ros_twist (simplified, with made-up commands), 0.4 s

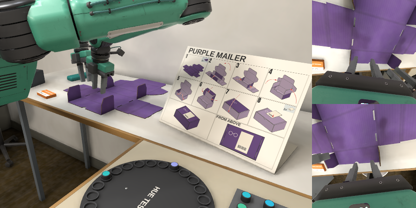R 415 -69 94, 2 21 -98, 0 -98 -21, 39. L 460 68 97, -10 -22 -97, 1 -98 22, 39. Base. Camera -168 -783 398, 75 55 -38, 59 -80 1

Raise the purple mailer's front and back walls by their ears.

right_twist: {linear: {x: -0.021, y: -0.052, z: 0.007}, angular: {x: -0.21, y: -0.07, z: -0.01}}
right_gripper: {position: 0.036}
left_twist: {linear: {x: 0.203, y: 0.061, z: 0.013}, angular: {x: 0.21, y: 0.51, z: -0.07}}
left_gripper: {position: 0.037}
cmd_vel: {linear: {x: 0.000, y: 0.000}, angular: {z: 0.000}}
